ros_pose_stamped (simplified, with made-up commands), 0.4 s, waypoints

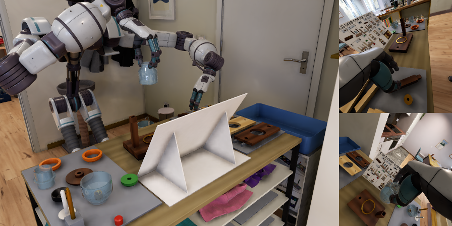R 700 19 380, 3 1 -100, 98 18 3, 42, tips 21 27 153, 30 90 154, 6 89 154. L 613 366 89, -19 -14 -97, -55 83 -1, 36, tips 21 -30 153, 34 -86 155, 9 -87 155. Base. Camera 1548 -568 588, -72 58 -38, 64 77 -3
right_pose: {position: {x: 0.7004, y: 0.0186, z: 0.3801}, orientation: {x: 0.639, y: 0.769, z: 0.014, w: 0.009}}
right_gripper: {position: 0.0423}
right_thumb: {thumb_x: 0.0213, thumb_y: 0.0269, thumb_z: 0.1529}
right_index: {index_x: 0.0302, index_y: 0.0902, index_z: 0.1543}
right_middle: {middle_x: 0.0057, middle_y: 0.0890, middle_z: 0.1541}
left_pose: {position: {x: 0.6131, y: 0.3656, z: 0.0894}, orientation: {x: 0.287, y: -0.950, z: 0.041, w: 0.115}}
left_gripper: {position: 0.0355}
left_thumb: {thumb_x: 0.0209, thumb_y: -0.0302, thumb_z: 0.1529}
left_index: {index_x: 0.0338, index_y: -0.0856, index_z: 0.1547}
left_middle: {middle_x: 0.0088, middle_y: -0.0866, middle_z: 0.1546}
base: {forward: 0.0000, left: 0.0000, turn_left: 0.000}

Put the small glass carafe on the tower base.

right_pose: {position: {x: 0.6790, y: 0.0389, z: 0.2314}, orientation: {x: 0.621, y: 0.784, z: 0.014, w: 0.007}}
right_gripper: {position: 0.0275}
right_thumb: {thumb_x: 0.0223, thumb_y: 0.0418, thumb_z: 0.1498}
right_index: {index_x: 0.0298, index_y: 0.0789, index_z: 0.1523}
right_middle: {middle_x: 0.0059, middle_y: 0.0844, middle_z: 0.1530}
left_pose: {position: {x: 0.6136, y: 0.3789, z: 0.0762}, orientation: {x: 0.288, y: -0.949, z: 0.037, w: 0.124}}
left_index: {index_x: 0.0338, index_y: -0.0855, index_z: 0.1547}
left_middle: {middle_x: 0.0088, middle_y: -0.0870, middle_z: 0.1543}
